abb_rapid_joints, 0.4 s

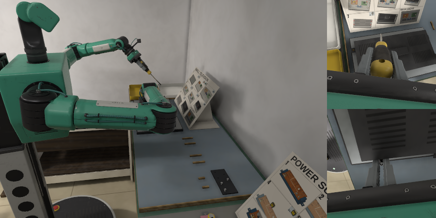R joints 83 14 -94 97 -98 84 1, 525 41 67, 1 1 -100, 99 -12 1, 8. L joints 86 80 -71 118 -91 59 9, 588 359 300, 62 -35 -70, -51 -86 -1, 33. Torso joints 650. Base. Camera 231 -962 684, 31 84 -45, 94 -34 3
T_ROB_R: MoveAbsJ [83.0,14.0,-94.1,97.3,-98.1,84.3,0.8], vmax, fine, tool0;
T_ROB_R: g_MoveTo 8.0;
T_ROB_L: MoveAbsJ [85.7,79.5,-70.9,117.6,-91.3,58.6,9.1], vmax, fine, tool0;
T_ROB_L: g_MoveTo 32.7;
Set_torso [650.4];
Set_base [0.0,0.0,0.0];

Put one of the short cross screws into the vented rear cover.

T_ROB_R: MoveAbsJ [82.7,14.0,-94.3,97.1,-98.3,84.1,0.8], vmax, fine, tool0;
T_ROB_R: g_MoveTo 0.0;
T_ROB_L: MoveAbsJ [85.7,79.5,-70.9,117.6,-91.3,58.5,9.1], vmax, fine, tool0;
T_ROB_L: g_MoveTo 0.0;
